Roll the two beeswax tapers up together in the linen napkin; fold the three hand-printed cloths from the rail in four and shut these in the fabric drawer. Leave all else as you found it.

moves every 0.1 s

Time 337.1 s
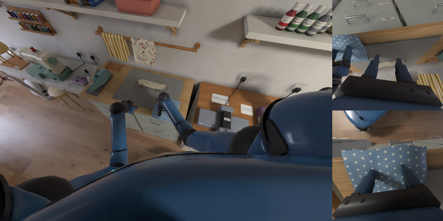C562 R493715357501600501402500519070e531649286 L437682356510582557415477548044e440654245

R500503498
hold
hold
hold
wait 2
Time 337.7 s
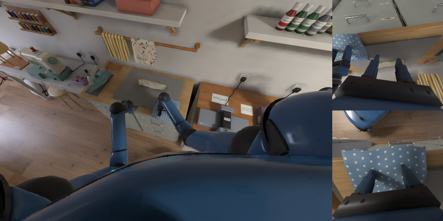C562 R493715357500600500402500518070e531649286 L437682356510582557415477548044e440654245

R500492499501502500490 L500497503500500500503
R500480500503503500490 L498494506500500501500
R499470503506504501477 L497490509501500503500
R499464505509505502500 L496487511502500505500
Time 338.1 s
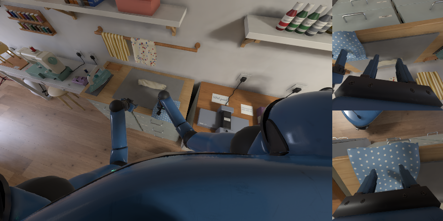C562 R493705357500600507403498523060e532650283 L436679358508581558416474547047e440653248

R498461511512507504500 L494483513503501508500
R495460518515508506500 L492479516504501510500
R494461525516508507500 L491477518505500511500
R493462530516507507500 L491476520506501512500
